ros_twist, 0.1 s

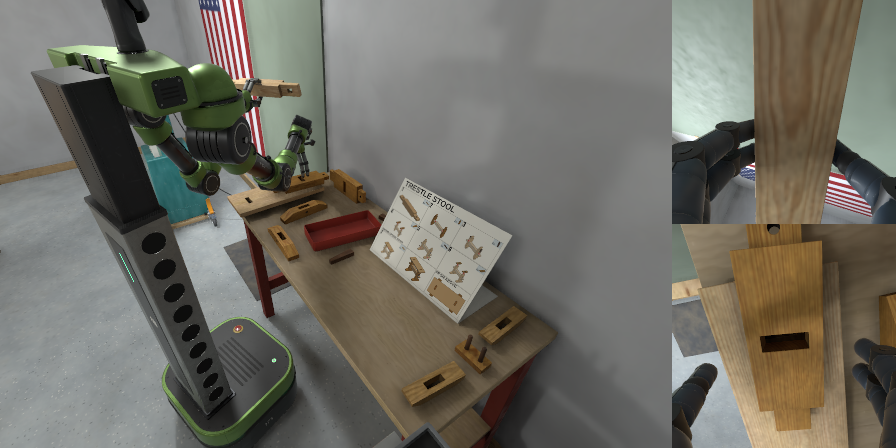R 659 142 130, 0 0 -100, -37 -93 0, 118, tips 0 -68 146, 12 67 147, -12 67 147. L 674 386 456, 92 28 28, 27 9 -96, 50, tips 0 41 145, 12 -26 146, -12 -25 146. Base. Camera -333 -956 833, 61 54 -57, 65 -76 -2

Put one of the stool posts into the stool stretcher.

right_twist: {linear: {x: 0.003, y: -0.005, z: -0.045}, angular: {x: 0.00, y: 0.00, z: 0.00}}
right_gripper: {position: 0.116}
right_thumb: {thumb_x: 0.000, thumb_y: 0.015, thumb_z: 0.002}
right_index: {index_x: 0.000, index_y: -0.020, index_z: 0.000}
right_middle: {middle_x: 0.000, middle_y: -0.020, middle_z: 0.000}
left_twist: {linear: {x: 0.000, y: 0.000, z: 0.000}, angular: {x: 0.00, y: 0.00, z: 0.00}}
left_gripper: {position: 0.035}
left_thumb: {thumb_x: 0.000, thumb_y: 0.000, thumb_z: 0.000}
left_index: {index_x: 0.000, index_y: 0.000, index_z: 0.000}
left_middle: {middle_x: 0.000, middle_y: 0.000, middle_z: 0.000}
cmd_vel: {linear: {x: 0.000, y: 0.000}, angular: {z: 0.00}}
